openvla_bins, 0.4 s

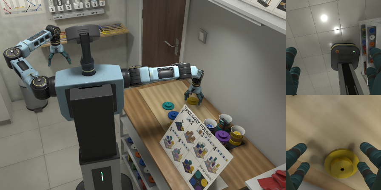R 360 36 1835, -2 79 61, -84 -35 42, 83, tips 18 -50 131, 19 50 131, -19 50 131, -19 -50 131. L -554 -219 1708, -2 79 61, 97 -12 19, 112, tips 19 66 131, 19 -66 131, -19 -66 131, -19 66 131. Base. Camera 1207, 2 -79 -61

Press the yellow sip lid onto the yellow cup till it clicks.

129 127 132 127 128 128 192 128 128 128 128 128 128 128 128 128 128 128 128 128 127 132 127 128 128 255 128 128 128 128 128 128 128 128 128 128 128 128 169 113 128
